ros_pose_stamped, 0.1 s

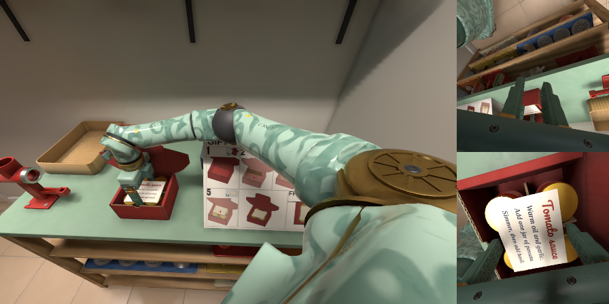R 572 -149 85, 1 0 -100, 63 -77 0, 92. L 521 255 237, 2 -39 -92, 100 0 2, 24. Base. Head -48 42. Camera 122 -62 581, 50 -55 -67, -74 -67 0
right_pose: {position: {x: 0.5723, y: -0.1489, z: 0.0850}, orientation: {x: 0.942, y: 0.336, z: 0.005, w: 0.000}}
right_gripper: {position: 0.0923}
left_pose: {position: {x: 0.5207, y: 0.2551, z: 0.2370}, orientation: {x: 0.693, y: 0.693, z: -0.134, w: 0.150}}
left_gripper: {position: 0.0240}
base: {forward: 0.0000, left: 0.0000, turn_left: 0.000}
head: {pan: -0.839, tilt: 0.732}

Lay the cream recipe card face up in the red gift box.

right_pose: {position: {x: 0.5715, y: -0.1488, z: 0.0944}, orientation: {x: 0.940, y: 0.340, z: 0.004, w: -0.004}}
left_pose: {position: {x: 0.5208, y: 0.2549, z: 0.2369}, orientation: {x: 0.693, y: 0.693, z: -0.134, w: 0.150}}
base: {forward: -0.0001, left: 0.0000, turn_left: 0.000}
